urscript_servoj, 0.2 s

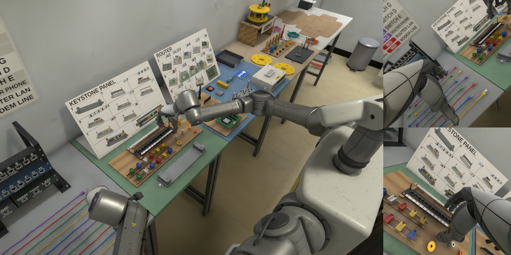R joints 60 31 -58 94 35 -81 64, 734 -62 121, -2 -1 -100, 100 7 -2, 65, tips 12 9 134, 26 89 136, 6 90 135, -11 44 72. L joints 49 97 -62 130 59 -44 51, 562 397 191, -1 0 -100, -98 20 0, 104, tips 9 10 133, 25 -112 135, 6 -113 135, -11 -113 131. Torso joints 765. Base. Camera 122 562 995, 43 -57 -71, -77 -64 5
servoj([1.0460, 0.5481, -1.0143, 1.6461, 0.6059, -1.4130, 1.1181]) # right
rq_move(96) # right
set_thumb([0.012, 0.009, 0.134]) # right
set_index([0.026, 0.089, 0.136]) # right
set_middle([0.006, 0.090, 0.135]) # right
set_ring([-0.011, 0.044, 0.072]) # right
servoj([0.8555, 1.6900, -1.0837, 2.2616, 1.0333, -0.7704, 0.8868]) # left
rq_move(0) # left
set_thumb([0.009, 0.010, 0.133]) # left
set_index([0.025, -0.112, 0.135]) # left
set_middle([0.006, -0.113, 0.135]) # left
set_ring([-0.011, -0.113, 0.131]) # left
set_torso([0.765])
set_base([0.000, 0.000, 0.0000])

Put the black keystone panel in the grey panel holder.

servoj([1.0885, 0.4566, -1.0537, 1.4574, 0.5751, -1.3335, 1.1321]) # right
rq_move(130) # right
set_thumb([0.012, 0.015, 0.134]) # right
set_index([0.025, 0.085, 0.136]) # right
set_middle([0.006, 0.085, 0.135]) # right
set_ring([-0.011, 0.044, 0.071]) # right
servoj([0.8566, 1.6911, -1.0830, 2.2625, 1.0360, -0.7703, 0.8861]) # left
set_base([0.000, 0.000, -0.0002])
